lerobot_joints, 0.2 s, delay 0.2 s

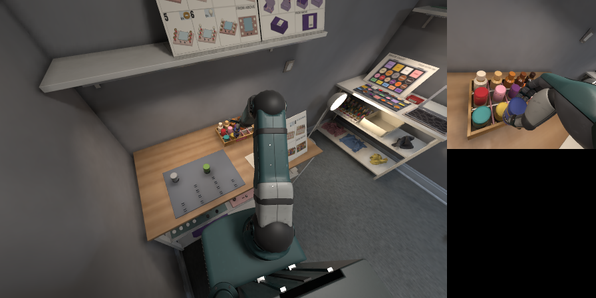R joints 15 48 94 -2 27, 703 -142 143, 17 24 -96, 81 -59 0, 36, tips 15 19 124, 24 70 126, 6 71 125. Torso joints 713. Base. Head -16 51. Camera 13 152 859, 60 -17 -78, -27 -96 0
{"j1.pos": 14.9, "j2.pos": 48.1, "j3.pos": 93.9, "j4.pos": -1.9, "j5.pos": 26.8, "grip.pos": 38, "thumb_x.pos": 15.2, "thumb_y.pos": 19.4, "thumb_z.pos": 124.5, "index_x.pos": 24.0, "index_y.pos": 70.3, "index_z.pos": 125.5, "middle_x.pos": 6.4, "middle_y.pos": 70.8, "middle_z.pos": 125.3, "t1.pos": 713.0, "forward.pos": 0.0, "left.pos": 0.0, "turn_left.pos": 0.0, "pan.pos": -15.9, "tilt.pos": 51.4}

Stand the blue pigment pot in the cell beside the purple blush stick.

{"j1.pos": 17.5, "j2.pos": 56.6, "j3.pos": 81.2, "j4.pos": 2.0, "j5.pos": 26.5, "grip.pos": 22, "thumb_x.pos": 16.0, "thumb_y.pos": 33.6, "thumb_z.pos": 121.8, "index_x.pos": 23.1, "index_y.pos": 63.9, "index_z.pos": 124.0, "middle_x.pos": 6.4, "middle_y.pos": 64.9, "middle_z.pos": 123.5, "t1.pos": 713.1, "forward.pos": 0.0, "left.pos": 0.0, "turn_left.pos": 0.0, "pan.pos": -15.9, "tilt.pos": 51.4}
